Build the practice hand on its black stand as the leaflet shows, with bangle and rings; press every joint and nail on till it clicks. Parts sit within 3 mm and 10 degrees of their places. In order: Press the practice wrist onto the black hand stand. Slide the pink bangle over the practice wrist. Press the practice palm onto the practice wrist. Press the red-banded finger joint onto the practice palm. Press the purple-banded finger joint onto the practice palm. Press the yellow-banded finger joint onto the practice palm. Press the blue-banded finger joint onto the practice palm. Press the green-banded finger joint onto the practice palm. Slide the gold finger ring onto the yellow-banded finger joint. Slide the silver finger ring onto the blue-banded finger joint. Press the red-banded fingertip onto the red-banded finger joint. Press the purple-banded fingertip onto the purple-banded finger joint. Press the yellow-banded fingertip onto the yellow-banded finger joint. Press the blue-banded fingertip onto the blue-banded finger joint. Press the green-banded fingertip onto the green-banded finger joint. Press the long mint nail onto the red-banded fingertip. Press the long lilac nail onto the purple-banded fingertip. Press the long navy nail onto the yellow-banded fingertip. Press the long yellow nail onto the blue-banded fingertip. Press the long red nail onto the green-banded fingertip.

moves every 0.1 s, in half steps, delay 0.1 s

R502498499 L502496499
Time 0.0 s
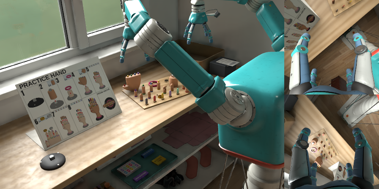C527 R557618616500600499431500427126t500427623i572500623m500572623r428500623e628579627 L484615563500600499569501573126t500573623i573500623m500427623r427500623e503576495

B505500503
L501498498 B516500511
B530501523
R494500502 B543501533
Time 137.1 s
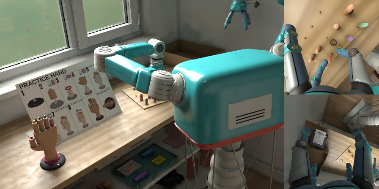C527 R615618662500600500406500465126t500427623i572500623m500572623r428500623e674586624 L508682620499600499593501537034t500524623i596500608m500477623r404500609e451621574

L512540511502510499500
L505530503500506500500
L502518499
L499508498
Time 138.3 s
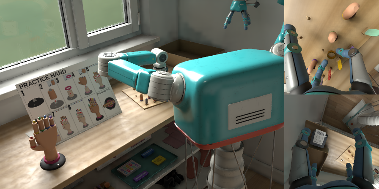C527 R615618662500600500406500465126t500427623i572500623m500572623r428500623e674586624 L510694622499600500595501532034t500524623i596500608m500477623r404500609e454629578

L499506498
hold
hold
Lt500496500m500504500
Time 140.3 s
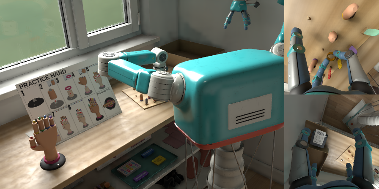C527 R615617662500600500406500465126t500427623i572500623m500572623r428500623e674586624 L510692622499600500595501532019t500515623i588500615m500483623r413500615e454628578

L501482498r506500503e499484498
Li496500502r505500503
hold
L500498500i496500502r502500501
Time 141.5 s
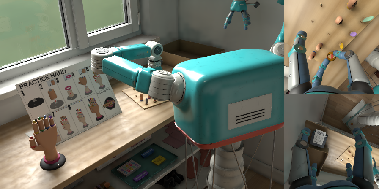C527 R615617662500600500406500465126t500427623i572500623m500572623r428500623e674586624 L503680614500600501591500540019t500515623i580500620m500483623r421500620e448621571

L433462428498478501500
L433466426500476500500
L432468424500476500500
L431468426498476501500
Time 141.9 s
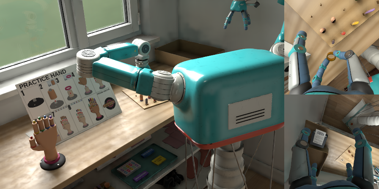C527 R615617662500600500406500465126t500427623i572500623m500572623r428500623e674586624 L488672598500600501583499556019t500515623i580500620m500483623r421500620e437615550

L431468426498476501500
L433468426498474501500
L433468426500474500500
L430468424500474500500
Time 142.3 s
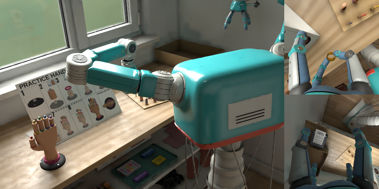C527 R615617662500600500406500465126t500427623i572500623m500572623r428500623e674586624 L473665582500600500571500571019t500515623i580500620m500483623r421500620e433610525

L433470426498474501500
L433468426498472501500
L431468426500472500500
L431468426500472500500e544494406
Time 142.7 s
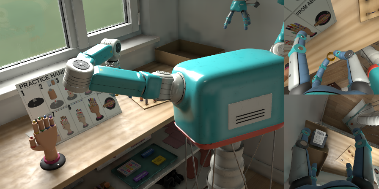C527 R615618662500600500406500465126t500427623i572500623m500572623r428500623e674586624 L458659566500600500555500584019t500515623i580500620m500483623r421500620e438606499

L431468426498472501500e541502419
L432468428500474500500e543502432
L431468426500474500500e544500437
L432470424498472501500e541500449
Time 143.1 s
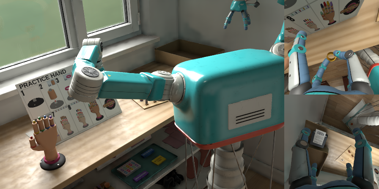C527 R615617662500600500406500465126t500427623i572500623m500572623r428500623e674586624 L442652550500600500536500593019t500515623i580500620m500483623r421500620e448605480

L432468424498472501500e537500456
L433468426500474500500e532500466
L431468426500474500500e526500474
L432470428498474501500
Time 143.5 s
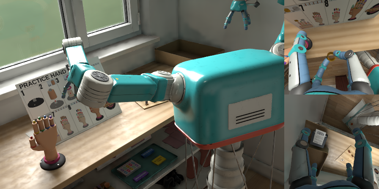C527 R615617662500600500406500465126t500427623i572500623m500572623r428500623e674586624 L427646534501600500516500599019t500515623i580500620m500483623r421500620e456605470

L431470426498474501500
L433470426501476502500
L432468424501476502500
L433470428498478501500e493498506
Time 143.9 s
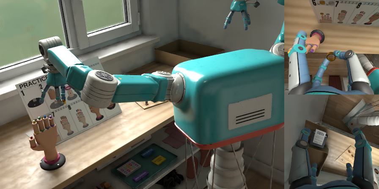C527 R615617662500600500406500465126t500427623i572500623m500572623r428500623e674586624 L412639517500600500497500600019t500515623i580500620m500483623r421500620e460604467

L432476430498480501500e487500512
L435484431500482500500e485498515
L444494437498484501500e487498514
L454504449499488502500e487498512
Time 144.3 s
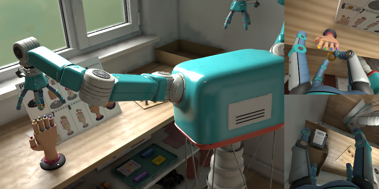C527 R615617662500600500406500465126t500427623i572500623m500572623r428500623e674586624 L397635502501600500482500598019t500515623i580500620m500483623r421500620e458603469

L470520469501492502500e495504504
L487532485500494500500e499506496
L496528495
L499518498
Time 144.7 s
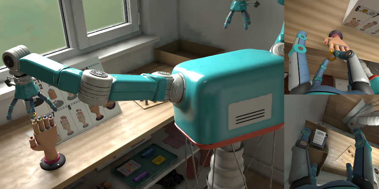C527 R615617662500600500406500465126t500427623i572500623m500572623r428500623e674586624 L392640496501600499476501597019t500515623i580500620m500483623r421500620e456604470

L500508500
hold
hold
hold
L500504500
